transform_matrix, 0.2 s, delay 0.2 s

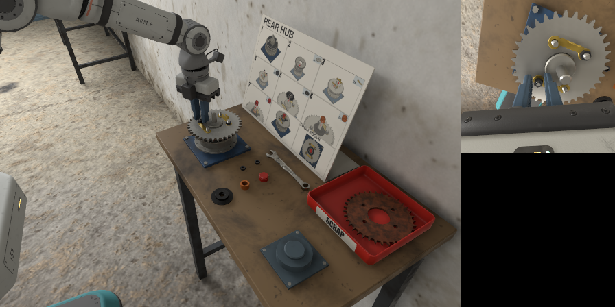R 674 153 97, 0 0 -100, 55 -84 0, 18. Base. Camera 498 -594 605, 25 72 -65, 93 -36 -4
matrix: 0.835 0.550 -0.003 0.674 0.550 -0.835 -0.003 0.153 -0.004 0.001 -1.000 0.097; gripper: 0.018
base: 0.000 0.000 0.000

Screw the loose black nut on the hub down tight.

matrix: 0.001 1.000 -0.006 0.670 1.000 -0.001 -0.004 0.155 -0.004 -0.006 -1.000 0.096
